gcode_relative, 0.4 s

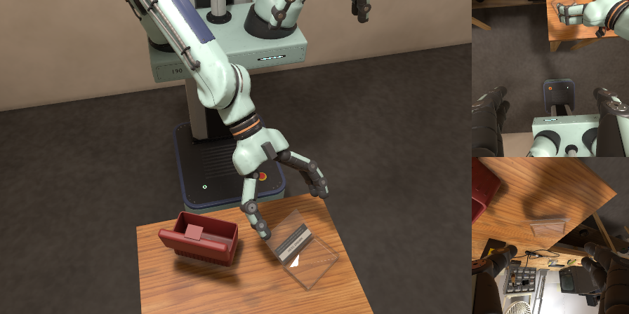R 805 -11 1024, 61 35 -71, -43 90 8, 123, tips 0 -74 177, 15 73 178, -15 71 178. L 520 112 1272, 0 0 -100, 0 -100 0, 152, tips 0 92 177, 15 -91 178, -15 -91 178. Camera 1173 -204 1673, -62 13 -77, 22 98 -1

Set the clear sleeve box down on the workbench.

M2
